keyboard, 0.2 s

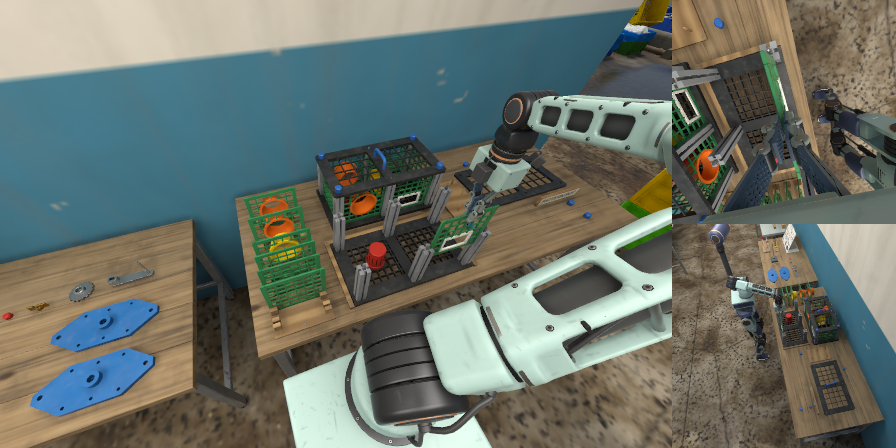R 359 518 469, 0 100 -1, 33 -1 -94, 4. Base. Head -20 50. Camera 818, 0 77 64, 100 0 0

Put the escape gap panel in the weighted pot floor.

> f49 s1 x4
